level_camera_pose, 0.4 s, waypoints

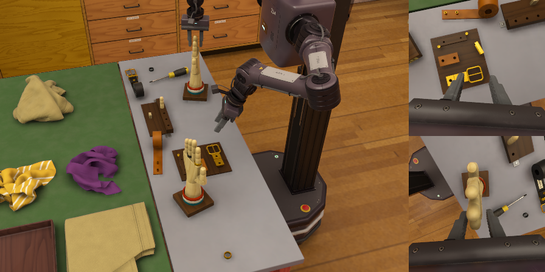R -30 1046 1739, 0 100 0, -100 0 8, 35. L 58 1150 1340, -43 90 3, 6 0 100, 46. Camera 1295, 0 67 74, 100 -1 0
R492761685500600500400500508035 L515788585457590503506500600046

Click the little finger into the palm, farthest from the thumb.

R478759689500600500400500501035 L515788586
